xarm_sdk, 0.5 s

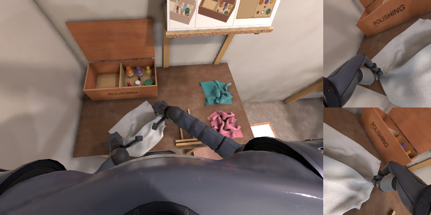R 398 -15 40, 2 1 -100, 83 55 2, 0, tips 14 42 124, 23 45 124, 6 50 126, -10 43 56, -22 42 51. L 257 199 43, 2 1 -100, -83 -55 -2, 0, tips 13 -41 124, 24 -46 124, 6 -48 125, -10 -42 56, -22 -42 51. Base. Head -6 66. Camera 109 -6 781, 41 -4 -91, -10 -100 0
right.set_servo_cartesian([397.5, -14.8, 40.4, 178.6, -0.1, 123.5])
right.set_gripper_position(0)
right.move_thumb(14.2, 42.4, 124.4)
right.move_index(23.0, 44.8, 123.8)
right.move_middle(6.2, 49.7, 125.6)
right.move_ring(-9.7, 42.7, 56.0)
right.move_little(-22.0, 41.8, 50.9)
left.set_servo_cartesian([257.2, 198.9, 43.3, -178.6, 0.1, -56.6])
left.set_gripper_position(0)
left.move_thumb(13.5, -40.6, 124.0)
left.move_index(23.9, -46.4, 124.4)
left.move_middle(6.2, -48.3, 124.8)
left.move_ring(-10.1, -42.1, 56.2)
left.move_little(-21.8, -42.0, 51.0)
base.move(0.0, 0.0, 0.0)
head.move(-5.7, 65.8)

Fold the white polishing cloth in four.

right.set_servo_cartesian([412.9, -18.4, 72.4, 179.8, 0.0, 120.1])
right.move_thumb(22.5, 87.0, 95.1)
right.move_index(15.8, 26.0, 112.6)
right.move_middle(3.2, 26.5, 110.3)
right.move_ring(-9.8, 42.3, 56.2)
right.move_little(-21.4, 41.0, 51.4)
left.set_servo_cartesian([284.1, 205.0, 72.5, -179.7, 0.1, -60.1])
left.set_gripper_position(4)
left.move_thumb(21.5, -85.1, 96.1)
left.move_index(15.0, -25.1, 112.0)
left.move_middle(3.3, -26.8, 110.4)
left.move_ring(-10.2, -42.7, 55.6)
left.move_little(-21.2, -41.1, 51.6)
